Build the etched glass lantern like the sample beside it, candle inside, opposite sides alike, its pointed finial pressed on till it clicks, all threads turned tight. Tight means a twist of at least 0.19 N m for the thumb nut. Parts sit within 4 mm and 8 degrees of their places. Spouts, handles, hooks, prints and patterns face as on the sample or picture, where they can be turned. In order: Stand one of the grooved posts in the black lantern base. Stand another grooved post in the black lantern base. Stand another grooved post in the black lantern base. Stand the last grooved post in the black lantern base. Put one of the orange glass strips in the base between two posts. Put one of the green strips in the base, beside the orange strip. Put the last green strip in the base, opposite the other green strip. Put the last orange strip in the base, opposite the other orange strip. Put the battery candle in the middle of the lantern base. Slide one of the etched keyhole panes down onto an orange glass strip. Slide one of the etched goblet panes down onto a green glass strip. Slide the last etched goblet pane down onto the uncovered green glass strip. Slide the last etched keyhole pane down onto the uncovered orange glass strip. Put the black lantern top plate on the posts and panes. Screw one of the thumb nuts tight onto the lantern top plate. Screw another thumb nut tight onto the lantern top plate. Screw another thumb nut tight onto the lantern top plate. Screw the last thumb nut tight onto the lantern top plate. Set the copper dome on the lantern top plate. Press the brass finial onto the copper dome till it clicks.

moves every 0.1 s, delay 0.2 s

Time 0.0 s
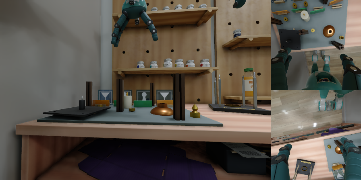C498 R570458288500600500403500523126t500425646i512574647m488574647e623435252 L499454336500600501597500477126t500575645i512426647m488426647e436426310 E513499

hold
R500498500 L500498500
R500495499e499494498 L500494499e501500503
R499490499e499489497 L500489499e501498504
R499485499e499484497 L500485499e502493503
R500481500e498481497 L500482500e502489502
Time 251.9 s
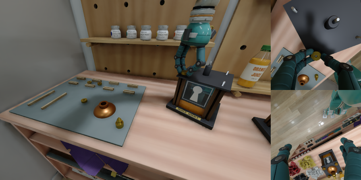C532 R586484197500600499429500571126t500425646i512574647m488574647e588439124 L545533338500600502515502401016t500520645i512486647m488486646e471472331 E545532

L500499498500556500500
L500499498500556500500
L500499499500556500500t500488495i500512495
L500499499500550500500t500495498i500506498m500505498
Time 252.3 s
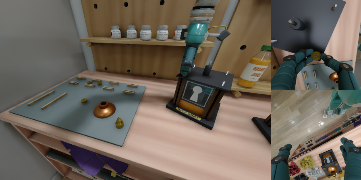C532 R586484197500600500429500571126t500425646i512574647m488574647e587439124 L545533338500600502438501422016t500520645i512486647m488486646e471472331 E545532

L500499499500542501500t500501500i500499500m500499500
L500499499500527501500t500502500i500498500m500498500
L500500499499512500500t500502500i500497500m500497500
L500500499t500503500i500496500m500496500
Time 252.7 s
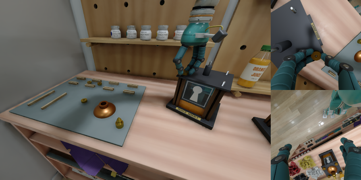C532 R586484197500600500429500571126t500425646i512574647m488574647e587439124 L546533338500600502403501478019t500521645i512485647m488485647e471471331 E545532

L499500499500500500500t500506500i500491500m500490500
Lt500505500m500490499
Lt500501500m500494500
L500500501500496500500m500498500
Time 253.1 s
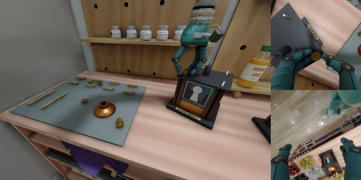C532 R586484197500600500429500571126t500425646i512574647m488574647e588439124 L545533337501600501401501483030t500526645i512479647m488478647e471471331 E545532

L500500501500483500500
L500500500500469500500m500501500
L500500500500457500500
L500500500500450500500
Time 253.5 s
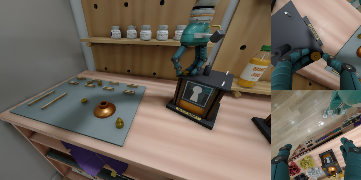C532 R586484197500600499429500571126t500425646i512574647m488574647e588439124 L545533338501600501406501467034t500526645i512475647m488474647e471471331 E545532

L500500500500448500500
L500500500500447500500
L500500500500447500500
L500500500500447500500
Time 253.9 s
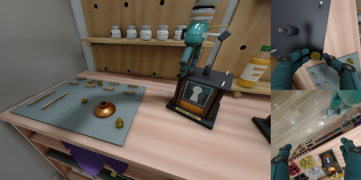C532 R586484197500600500429500571126t500425646i512574647m488574647e588439124 L545533338500600501451501413034t500526645i512475647m488475646e471472331 E545532

L500500500500447500500
L500500500500446500500
L500500500500446500500
L500500500500447500500
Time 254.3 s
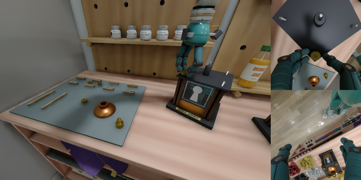C532 R586484197500600500429500571126t500425646i512574647m488574647e588439124 L545533338500600501527501404034t500526645i512475647m488475646e471472331 E545532

L500500500500447500500
L500500499500447500500
L500500499500447500500
L500500500500447500500
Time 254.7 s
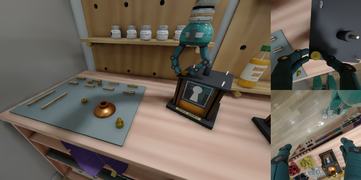C532 R586484197500600500429500571126t500425646i512574647m488574647e588439124 L545533338500600501588500452034t500526645i512475647m488475646e471473331 E545532

L500500500500446500500
L500500500500446500500
L500500500501447500500
L500500500501447500500
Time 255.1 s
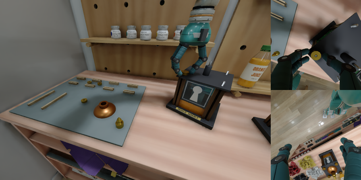C532 R586484197500600500429500571126t500425646i512574647m488574647e588439124 L545533338500600501596500528034t500526645i512475647m488475646e471473331 E545532

L501500500500447500500
L501500500500446500500
L500500500500446500500
L499500500500447499500e499498501
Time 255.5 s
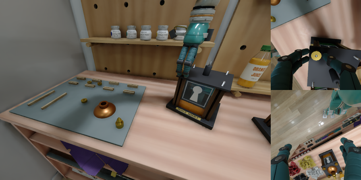C532 R586484197500600500429500571126t500425646i512574647m488574647e588439124 L546533338500600501548499588034t500526645i512475647m488475646e471474330 E545532

L499500500500447499500
L500499500500447500500
L500500500500446500500
L501500500500446500500t500496500i500506499m500505500
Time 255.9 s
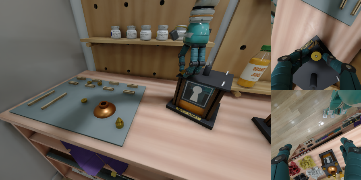C532 R586484197500600500429500571126t500425646i512574647m488574647e587439124 L545533338501600501482499598034t500526645i512475647m488475646e470474331 E545532

L500500500500447500500
L500500500500450500500t500496500i500506500m500505500
L499501501500462500500t500496500i500505500m500505500
L499501501500476500500t500499500i500504500m500505500
